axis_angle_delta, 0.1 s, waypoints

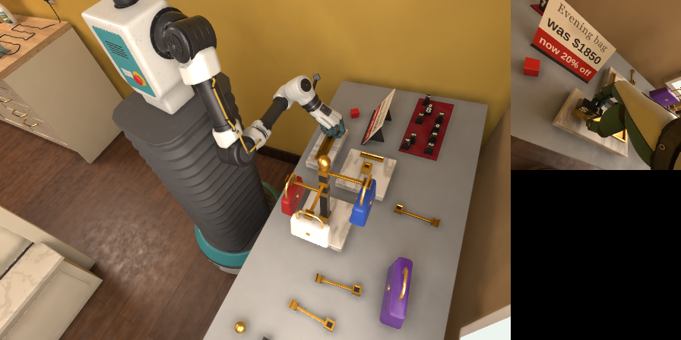R 287 -417 60, -1 -2 -100, 15 -99 2, 28, tips 15 26 125, 24 68 126, 6 68 126, -10 41 63, -22 39 58. Base. Camera -400 -808 930, 37 49 -79, 61 -77 -19

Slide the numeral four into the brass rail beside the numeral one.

position: 0.0 0.0 0.3; rotation: 0.46 -0.30 0.83 0.8; gripper: 2.9; thumb: 0.0 0.0 0.0; index: 0.0 -0.1 0.0; middle: 0.0 0.1 0.0; ring: 0.0 -0.1 0.2; little: 0.1 0.0 0.2
base: 0.1 -0.1 0.0
